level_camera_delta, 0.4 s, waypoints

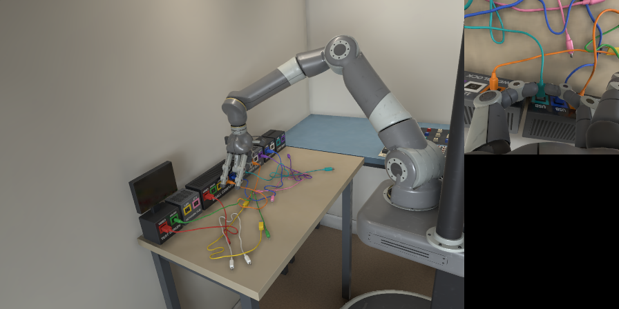R -27 600 1193, 0 100 1, -45 1 -89, 10, tips 0 -18 157, 30 126 155, 0 15 160, -30 126 156. Base. Camera 653, -5 40 92, 99 13 0

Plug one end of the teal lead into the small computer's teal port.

R496498503500501500490t500520488i500500500m500469477r500500500 B500500500
